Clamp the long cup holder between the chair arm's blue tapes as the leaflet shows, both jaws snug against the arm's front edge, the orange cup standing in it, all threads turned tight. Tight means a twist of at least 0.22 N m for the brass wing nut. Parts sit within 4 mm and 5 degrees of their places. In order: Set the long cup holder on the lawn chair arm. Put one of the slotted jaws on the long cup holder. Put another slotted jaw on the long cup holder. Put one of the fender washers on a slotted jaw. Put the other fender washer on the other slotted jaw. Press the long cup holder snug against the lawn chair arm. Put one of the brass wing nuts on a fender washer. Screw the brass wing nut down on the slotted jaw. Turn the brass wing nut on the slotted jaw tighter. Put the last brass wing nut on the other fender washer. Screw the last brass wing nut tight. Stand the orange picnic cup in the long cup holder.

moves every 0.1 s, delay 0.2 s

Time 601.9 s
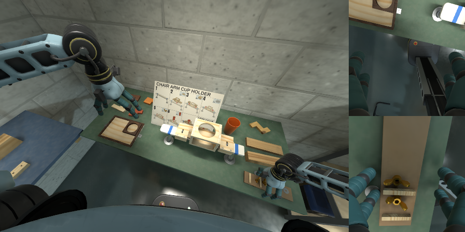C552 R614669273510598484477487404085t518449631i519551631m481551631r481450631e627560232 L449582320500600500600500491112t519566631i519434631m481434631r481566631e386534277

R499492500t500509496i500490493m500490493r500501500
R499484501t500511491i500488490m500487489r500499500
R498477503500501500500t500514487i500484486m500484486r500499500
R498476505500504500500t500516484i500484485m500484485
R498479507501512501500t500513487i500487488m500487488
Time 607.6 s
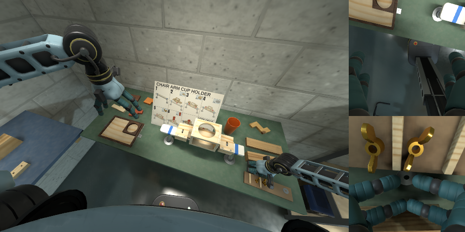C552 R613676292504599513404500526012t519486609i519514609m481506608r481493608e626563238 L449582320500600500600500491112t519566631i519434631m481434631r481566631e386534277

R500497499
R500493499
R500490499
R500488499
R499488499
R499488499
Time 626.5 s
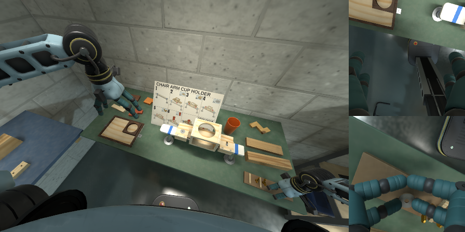C552 R625670266501600491401500484000t519493608i519507608m481514609r481485609e627555223 L449582320500600500600500491112t519566631i519434631m481434631r481566631e386534277

R499488499
R499489499
R499489500
R500489500
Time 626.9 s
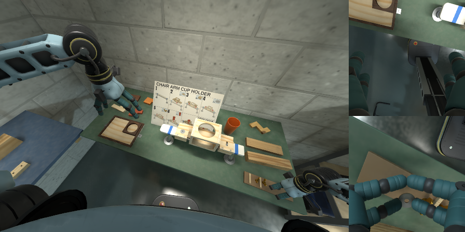C552 R626665266501600491401500484000t519493608i519507608m481514609r481485609e627554220 L449582320500600500600500491112t519566631i519434631m481434631r481566631e386534277

R499492499
hold
hold
hold
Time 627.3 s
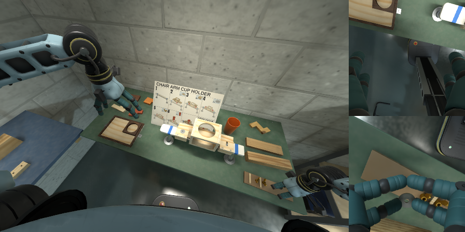C552 R626662266501600491401500484000t519493608i519507608m481514609r481485609e627552217 L449582320500600500600500491112t519566631i519434631m481434631r481566631e386534277

R499484501500498500500e499497489
R497469503500495500500e496495481
R487457511500489500500
R475456519500483500500
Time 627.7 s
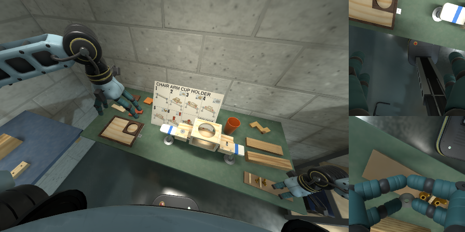C552 R625659266501600491401500483000t519493608i519507608m481514609r481485609e626552216 L449582320500600500600500491112t519566631i519434631m481434631r481566631e386534277

R465461527500479500500
R459468531500477500500
R457475532500475500500
R457479531500475500500
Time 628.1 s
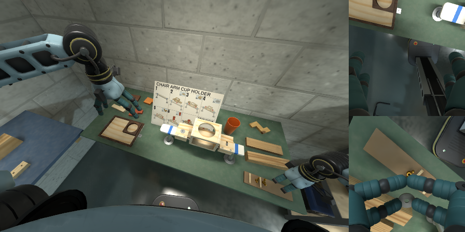C552 R617645273503600492407500464000t519493608i519507608m481514609r481485609e626551212 L449582320500600500600500491112t519566631i519434631m481434631r481566631e386534278

R458482530500475500500
R458482529500475500500
R458482530500475500500
R457482530500475501500
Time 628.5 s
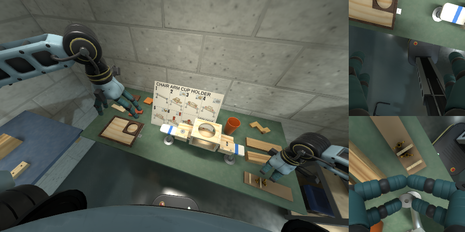C552 R602637285506600493422500437000t519493608i519507608m481514609r481485609e627553222 L449582320500600500600500491112t519566631i519434631m481434631r481566631e386534277

R456482531500475501500
R454481533500476501500e493504552
R452480534500477500500
R453480534501480500500
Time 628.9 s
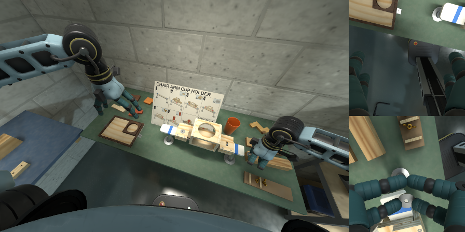C552 R586631296507600495446500416000t519493608i519507608m481514609r481485609e627556237 L449582320500600500600500491112t519566631i519434631m481434631r481566631e386534277

R460487528501485500500
R470494520501491501500
R483499510
hold
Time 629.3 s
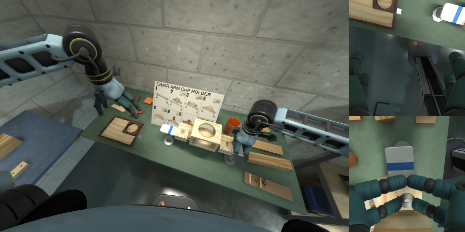C552 R571625307509600497466500406000t519493608i519507608m481514609r481485609e622557256 L449582320500600500600500491112t519566631i519434631m481434631r481566631e386534277

hold
R501500499500500500500
hold
hold
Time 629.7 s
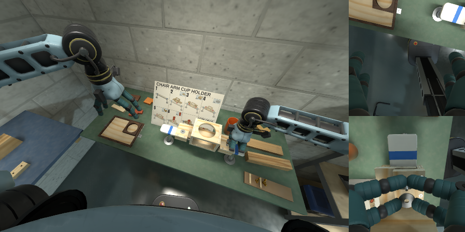C552 R568625309508600497468500405000t519493608i519507608m481514609r481485609e620558261 L449582320500600500600500491112t519566631i519434631m481434631r481566631e386534277

hold
hold
R500503499
R500507499
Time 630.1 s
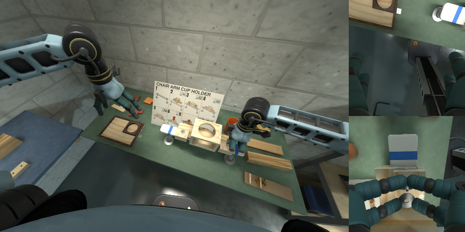C552 R568625309508600497468500405000t519493608i519507608m481514609r481485609e620558261 L449582320500600500600500491112t519566631i519434631m481434631r481566631e386534277

R500510499
R500511499
R500509499
R500507499
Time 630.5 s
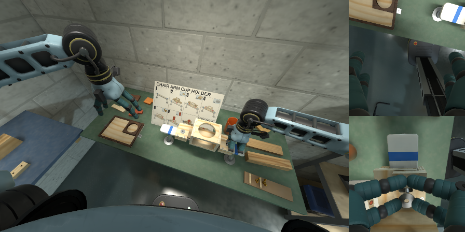C552 R568628309508600497468500405000t519493608i519507608m481514609r481485609e620559261 L449582320500600500600500491112t519566631i519434631m481434631r481566631e386534277

R500506498
R500506498
R500505499
R500505499
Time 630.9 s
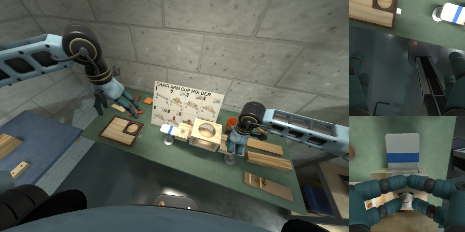C552 R568631309508600497468500405000t519493608i519507608m481514609r481485609e620560261 L449582320500600500600500491112t519566631i519434631m481434631r481566631e386534277

R500505499
R499505499
hold
R500501499
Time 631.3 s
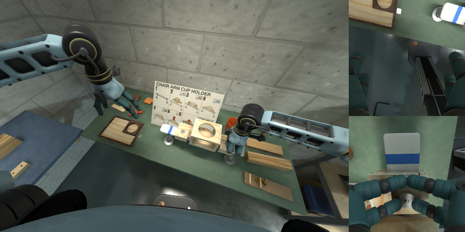C552 R568633309508600497468500405000t519493608i519507608m481514609r481485609e619560261 L449582320500600500600500491112t519566631i519434631m481434631r481566631e386534277

hold
R500500499
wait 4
R501500498
hold
hold
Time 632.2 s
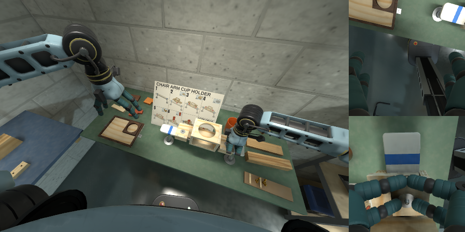C552 R568634309508600497468500405000t519493608i519507608m481514609r481485609e619561262 L449582320500600500600500491112t519566631i519434631m481434631r481566631e386534277

R500499499
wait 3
Rt500499500i500501499m500498498r500502498
Rt500493501i500507500m500502499r500498499
Rt500488501i500512501m500506500r500495500
Rt500487501i500513501m500507500r500494500
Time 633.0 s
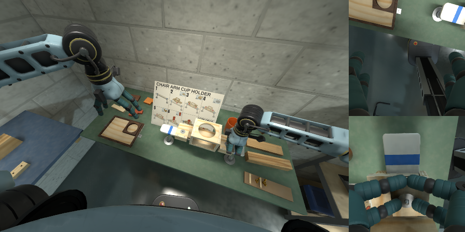C552 R568634309508600497468500405000t519493608i519508608m481514609r481485609e619561261 L449582320500600500600500491112t519566631i519434631m481434631r481566631e386534277

hold
Rt500496500r500497500
Ri500502500
hold
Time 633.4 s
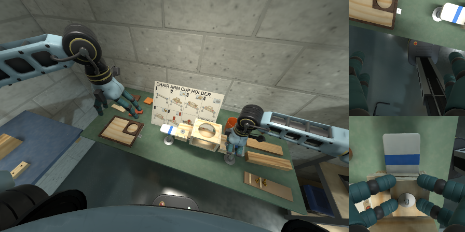C552 R568634309508600497468500405024t519479610i519520609m481520609r481480609e619561261 L449582320500600500600500491112t519566631i519434631m481434631r481566631e386534277

hold
R499491499 L512508501500497500500
R498482500 L525516503500492500500
R493478503501500502500 L538525506500484500500
R489480506501499505500 L546529507501476500500
R484483508502499506500 L548531507501470500500
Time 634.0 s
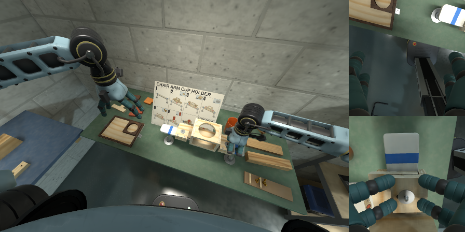C552 R568631309508600497468500405026t519479609i519521609m481521609r481479609e620560261 L452584321500600499600500494112t519566631i519434631m481434631r481566631e388534280

R483486509502499506500 L547531506501467499500e538496531
R484490507 L544529506501466499500
R487494505501500503500e495497509 L542527506501465499500
R490497502 L541527506501465499500
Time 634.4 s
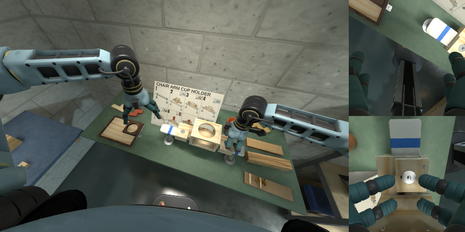C552 R563625312502600499469500405026t519479609i519521609m481521609r481479609e619559263 L468595324499600499596501527112t519566631i519434631m481434631r481566631e400532291

R492499501 L541527506501465499500
R494499501 L542528506501465499500
R495500501 L544529506501466499500
R494500501 L546530507501467499500
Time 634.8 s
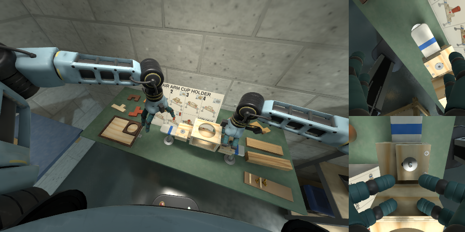C552 R559623313500600500469500405026t519479609i519521609m481521609r481479609e617558265 L483605327499600499576501565112t519566631i519434631m481434631r481566631e414532300

R494500500 L547531507501470499500
R498499499 L541527507501476499500
R502499498 L532522505501484499500
L519513502501491499500
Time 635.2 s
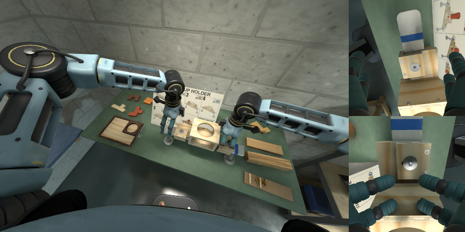C552 R557623314500600500469500405026t519479609i519521609m481521609r481479609e616558267 L499615330499600499544501590112t519566631i519434631m481434631r481566631e431537307

hold
L501501499501499499500
hold
hold
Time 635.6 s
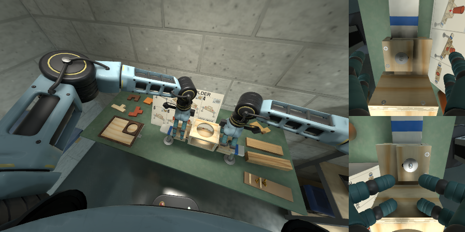C552 R558623314500600500469500405026t519479609i519521609m481521609r481479609e616558266 L508621331499600499530501595112t519566631i519434631m481434631r481566631e440541308

hold
hold
R505498498
R510496498
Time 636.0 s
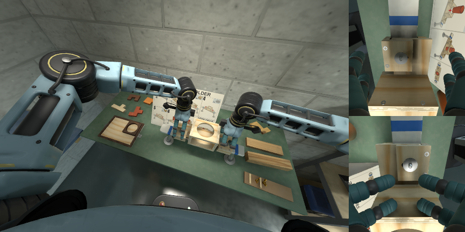C552 R558623314500600500469500405026t519479609i519521609m481521609r481479609e617558266 L509621331500600500531500595112t519566631i519434631m481434631r481566631e440541308

R513495498
R513495499
R508496499 L499499499
hold
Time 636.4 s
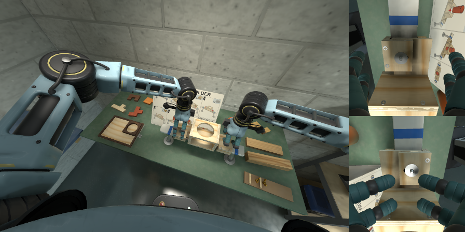C552 R561622314500600500469500405026t519479609i519521609m481521609r481479609e618557264 L508621331500600500531500595112t519566631i519434631m481434631r481566631e440541308

R500499499
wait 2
Rt500498503i500502503m500502503r500498503
Rt500489513i500511513m500511513r500489513
Rt500474520i500527521m500528521r500472521
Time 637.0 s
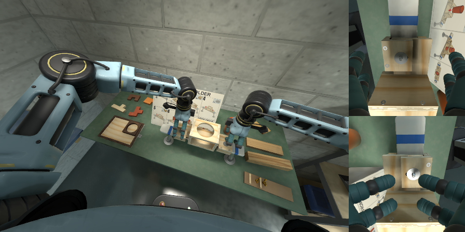C552 R563621314500600500469500405026t519479609i519521609m481521609r481479609e619557262 L508621331500600500531500595112t519566631i519434631m481434631r481566631e440541308

Rt500462518i500538519m500538519r500462519
Rt500467509i500534511m500534511r500466511
Rt500480502i500521503m500520503r500480503
Rt500492500i500511500m500511500r500489500
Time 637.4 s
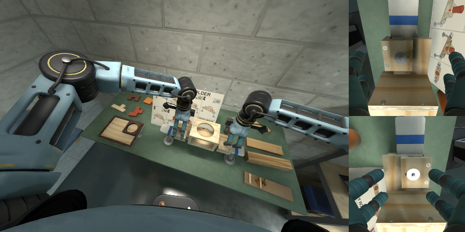C552 R563621314500600500469500405072t519455629i519543628m481543628r481457628e619557262 L508621331500600500531500595112t519566631i519434631m481434631r481566631e440541308

Rt500497500
hold
R499504499 L499504499
R499513499 L500513499
